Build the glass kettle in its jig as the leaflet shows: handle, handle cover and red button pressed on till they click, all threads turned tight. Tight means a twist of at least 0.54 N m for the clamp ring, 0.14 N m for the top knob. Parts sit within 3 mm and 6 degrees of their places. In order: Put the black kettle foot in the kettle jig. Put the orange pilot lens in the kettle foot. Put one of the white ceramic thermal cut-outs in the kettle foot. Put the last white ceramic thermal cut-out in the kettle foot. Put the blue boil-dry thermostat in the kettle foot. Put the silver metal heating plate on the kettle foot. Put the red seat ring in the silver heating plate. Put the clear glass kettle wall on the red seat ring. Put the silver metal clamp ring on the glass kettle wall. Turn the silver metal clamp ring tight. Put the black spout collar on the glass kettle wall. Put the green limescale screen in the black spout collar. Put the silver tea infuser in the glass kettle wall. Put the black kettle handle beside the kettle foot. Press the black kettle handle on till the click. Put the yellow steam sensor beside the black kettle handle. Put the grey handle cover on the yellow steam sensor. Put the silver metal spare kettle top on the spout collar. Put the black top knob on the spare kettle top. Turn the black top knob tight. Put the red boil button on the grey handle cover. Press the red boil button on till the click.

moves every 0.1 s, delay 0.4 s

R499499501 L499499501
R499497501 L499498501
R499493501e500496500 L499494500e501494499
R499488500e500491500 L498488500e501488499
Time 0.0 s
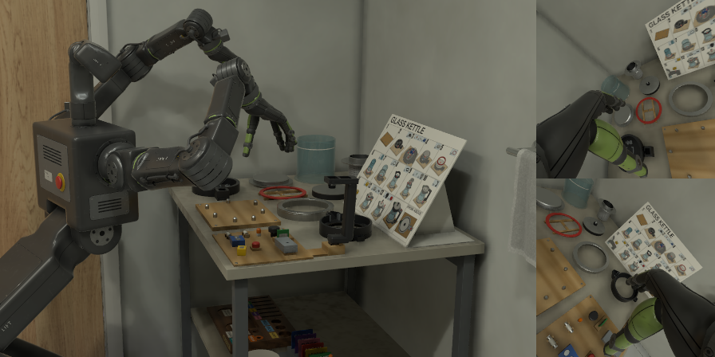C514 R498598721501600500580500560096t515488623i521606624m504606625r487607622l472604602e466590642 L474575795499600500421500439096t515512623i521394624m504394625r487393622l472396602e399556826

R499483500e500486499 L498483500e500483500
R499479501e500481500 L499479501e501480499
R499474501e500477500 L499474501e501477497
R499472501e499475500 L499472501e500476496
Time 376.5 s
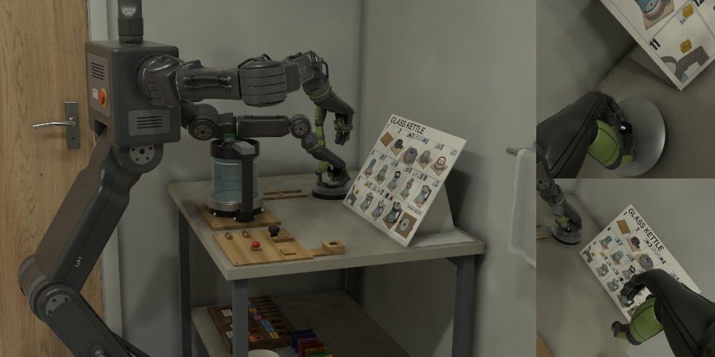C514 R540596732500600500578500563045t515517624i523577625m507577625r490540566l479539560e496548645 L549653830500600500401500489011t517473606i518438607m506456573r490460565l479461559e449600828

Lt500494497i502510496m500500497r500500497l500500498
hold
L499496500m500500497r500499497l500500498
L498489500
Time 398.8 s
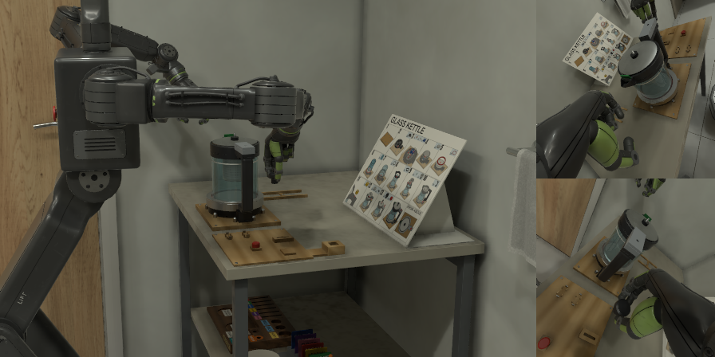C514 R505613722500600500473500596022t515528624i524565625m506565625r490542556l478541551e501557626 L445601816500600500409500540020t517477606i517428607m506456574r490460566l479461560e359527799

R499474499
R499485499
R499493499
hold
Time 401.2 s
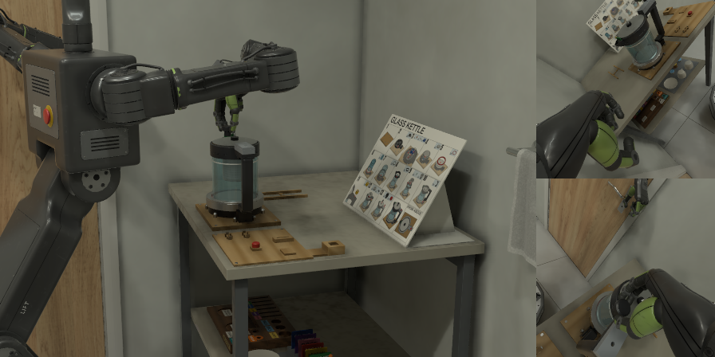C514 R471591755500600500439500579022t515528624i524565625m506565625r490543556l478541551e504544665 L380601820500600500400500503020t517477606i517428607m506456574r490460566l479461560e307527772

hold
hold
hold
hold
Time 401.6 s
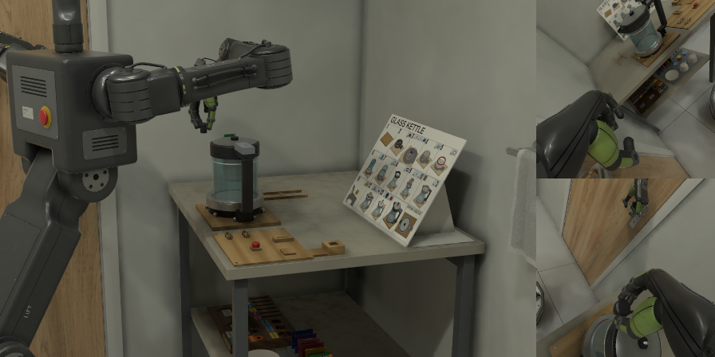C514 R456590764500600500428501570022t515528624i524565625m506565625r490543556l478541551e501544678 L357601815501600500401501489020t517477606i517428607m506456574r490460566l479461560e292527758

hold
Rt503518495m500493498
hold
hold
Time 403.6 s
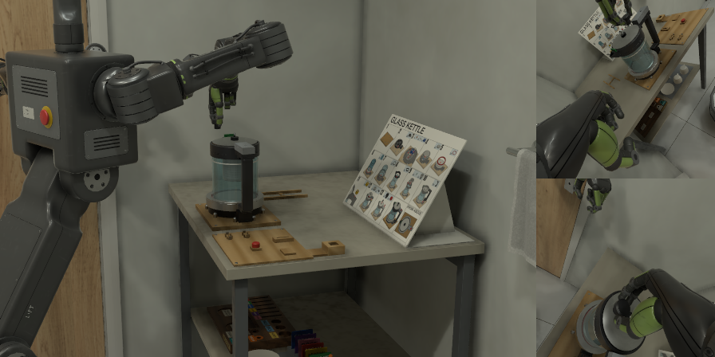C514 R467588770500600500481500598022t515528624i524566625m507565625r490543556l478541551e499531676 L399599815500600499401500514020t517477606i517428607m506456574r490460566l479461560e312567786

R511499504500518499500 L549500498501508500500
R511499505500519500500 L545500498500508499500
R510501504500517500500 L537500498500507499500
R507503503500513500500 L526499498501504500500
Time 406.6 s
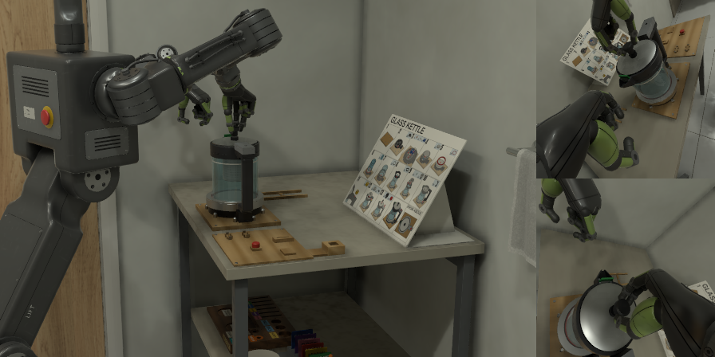C514 R478594776500600502543498590022t515528624i524565625m506564625r490543556l478541551e492525683 L445601815500600500409500540020t517477606i517428607m506456574r490460566l479461560e363580796

R499502499499544500500t505522493i498489497m499491497e485536531
R500499498499529500500t502508498i499496499m500497499e491528519
R500496498499507500500t500499500i500501500m500501500e500516506
R500496498500480500500t500497500i500503500m500503500e521515487
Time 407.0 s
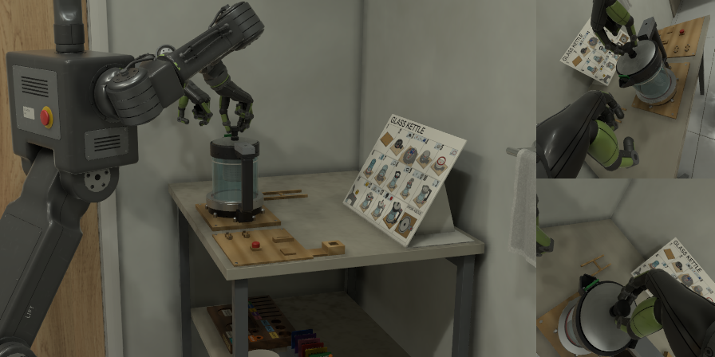C514 R478594777500600501586500550021t513528624i525564625m507564625r490543556l478541551e481523694 L445601815500600500409500540020t517477606i517428607m506456574r490460566l479461560e363580796

R500497497501459500500t500495500i500505500m500505500e534512474
R501498496501450501500t500495500i499506500m500506500r500498504l500500503
R500497497501448501500t501497500i499504500l500499503
R499498499501448500500t501500500r500498507l501498506e527510468
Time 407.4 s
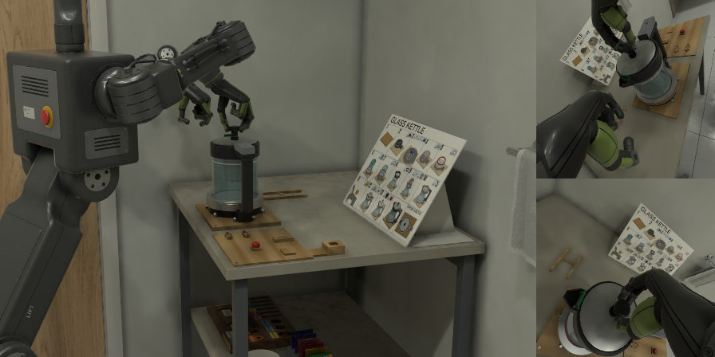C514 R477594777500600500599500512024t514526624i525565625m507565625r490543556l478541551e478533702 L445601815500600500409500541020t517477606i517428607m506456574r490460566l479461560e363580796

R499498500501448500500r500500504
R500499499501452501500r500500503l500500503
R501498499501456501500r500500502l500500502
R501498499501457501500r500500502l500500502
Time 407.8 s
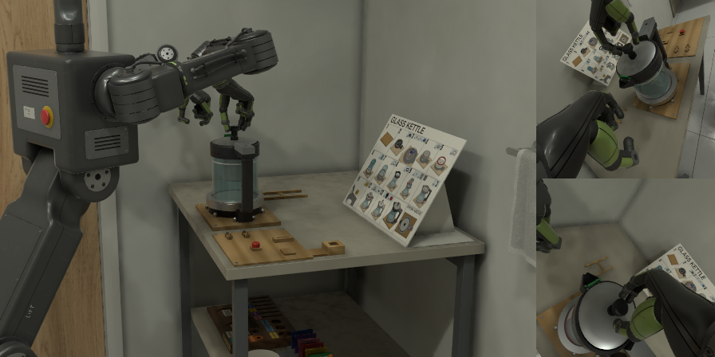C514 R478594776500600500570501571035t514521624i524571625m507571625r490541559l478541553e493537689 L445601814500600500409500541020t517477606i517428607m506456574r490460566l479461560e363580796

R501498499501458501500r500500502
R500499499501458500500r500500502e496517509
R500499499502456500500
R500498499502455500500r500499501
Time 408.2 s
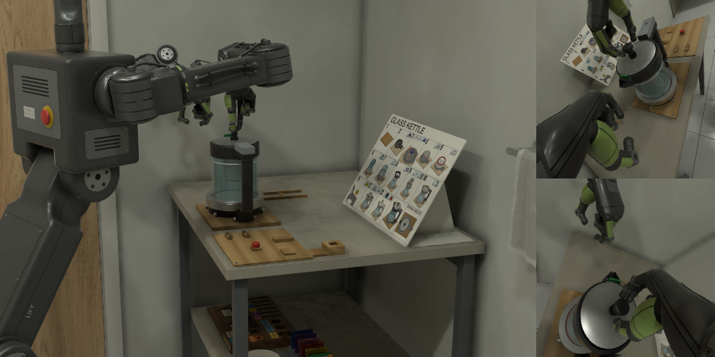C514 R478594776500600499507501600034t515522624i524571625m507572625r490541563l478540558e500544680 L445601815500600500409500540020t517477606i517428607m506456574r490460566l479461560e362580796

R500499499501457500500
R500499499501460499500
R499500499501464499500t500504500i500497500m500497500
R499499498501476500500t500505500i500495500m500495500
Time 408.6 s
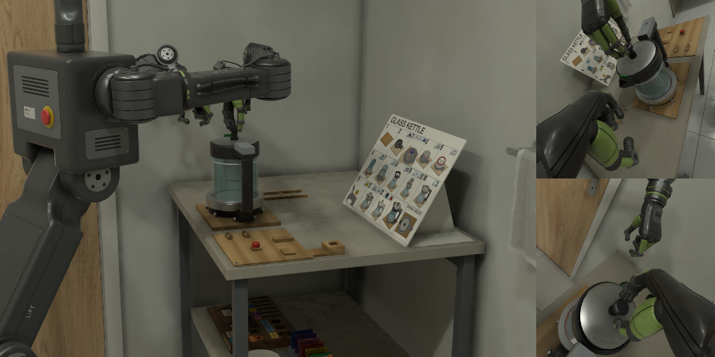C514 R478593777500600500447500585034t515522624i524571625m507572625r490541566l478539559e499552683 L445601815500600500409500540020t517477606i517428607m506456574r490460566l479461560e362580796

R500499497500490500500t501509498i500496499m499496499r500500499l500500499
Rt500504500i500496500m500495500r499500500l500499500
Rt500499500i500501500m500495500
Rm500499501r500500501
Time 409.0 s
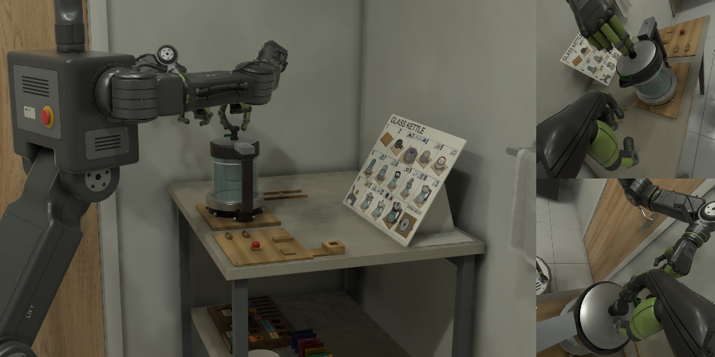C514 R478594777500600500409500541033t515523624i524571625m507571625r490540566l479540559e488554698 L445601815500600500409500540020t517477606i517428607m506456574r490460566l479461560e362580796

Rt501510497i499497499m499498498r500500499l501500499
Rt502521494i499492498m499494497r501500497l501501497
R499499498500501500500t501513497i499494499m500495498
R499499498500512500500t501511497i499493498m500494498r500500497e513500488
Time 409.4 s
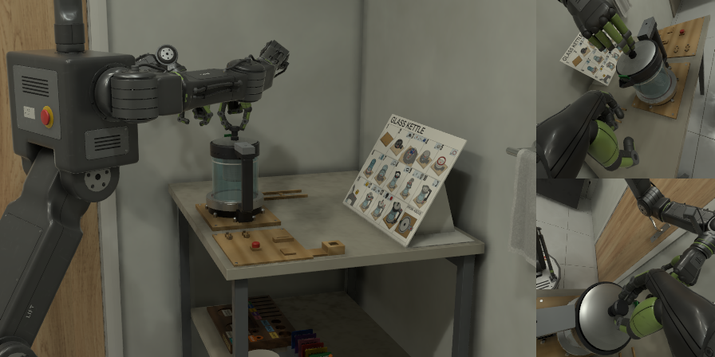C514 R478594777499600500405499532025t515526624i524568625m507566625r490540566l478539559e485554701 L445601815500600500409500541020t517477606i517428607m506456574r490460566l479461560e363580796

R500500497500525500500t501514496i499491498m500492497r500500497l501500498
R500501496500533500500t502517495i499490498m500491497l501501498
R500502497500538500500r500500497l500500498e525498467 Le502501501
R499503498500543500500t503520493i498490497m500490496r500500497l500500498e521485470
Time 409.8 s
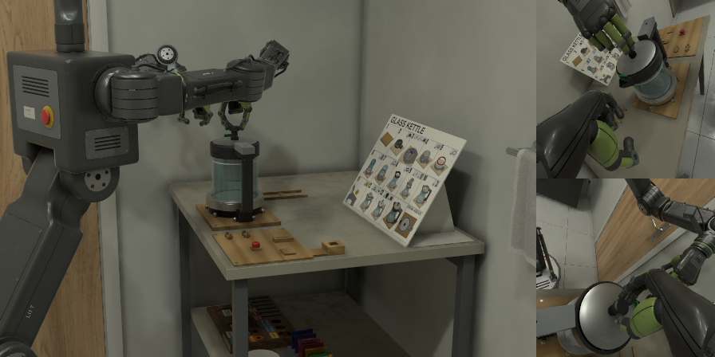C514 R478594777500600500406500533023t515529623i524568625m506566625r490540564l479539557e485554701 L445601815500600500409500541020t517477606i517428607m506456574r490460566l479461560e363580796

R499504498499544500500t503523492i498488496m499489495l500500498
R499504498499542500500t504524491r500501497l500501498
R499504498499540500500l500501498e501474492
R499504498499538500500m500490496e496472498
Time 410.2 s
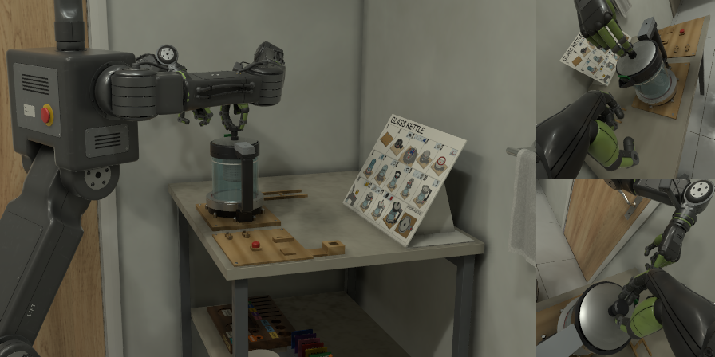C514 R478594777500600500429500571022t514529624i524567625m506565625r490540561l479540555e496554688 L445601815500600500409500541020t517477606i517428607m506456574r490460566l479461560e362579796

R499504498499538500500e493481505
R499505498499540499500r499501499l500501499e492496512
R499505498498545499500e487498520
R500505499498551500500e480494528
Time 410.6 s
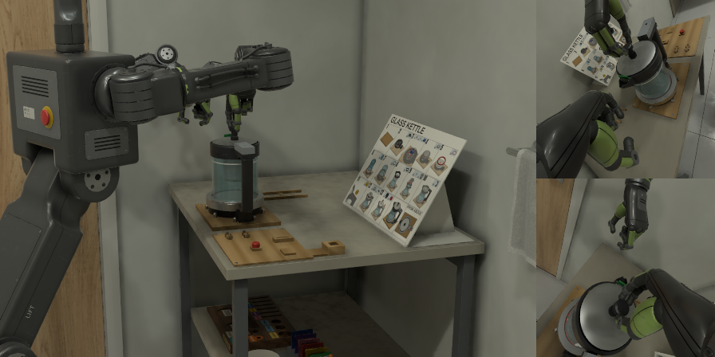C514 R478594777500600500484500599021t514529623i524566625m506565624r490541557l479541552e501543679 L445601815500600500409500540020t517477606i517428607m506456574r490460566l479461560e362579796

R500505499498553499500r500502499e472493536
R500505499498553499500e468497538
R500504500499553499500e466507539
R500504500499548499500e470521535
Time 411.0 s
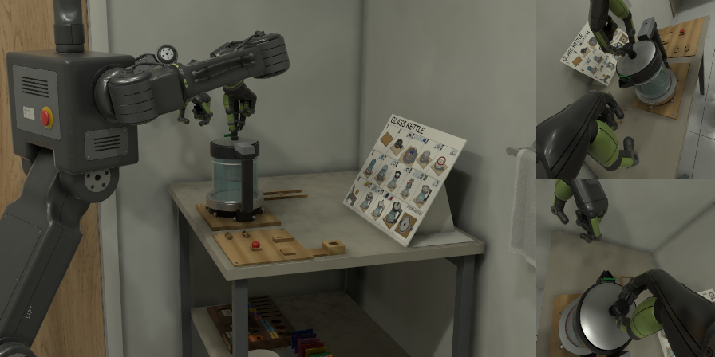C514 R478594776499600501542500591021t514529623i524567625m506565624r490541556l478542551e497537683 L445601815500600500409500541020t517477606i517428607m506456574r490460566l479461560e362579796

R500504499498530500500e481520522
hold
hold
hold
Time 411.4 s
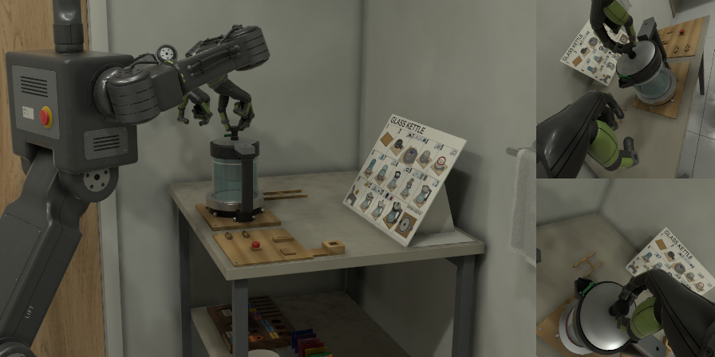C514 R477594777499600501593500536022t514529623i524566624m506565624r490543556l478542551e485536697 L445601815500600500409500540020t517477606i517428607m506456574r490460566l479461560e362579796

R501502498t504518495i499492498m500493498
R501499498499497500500t501505499i500498500m500498500e503508499
R501499498500479500500t500499500i500501500m500501500e516509489
R501499498500459500500t499497500i500503500m500503500
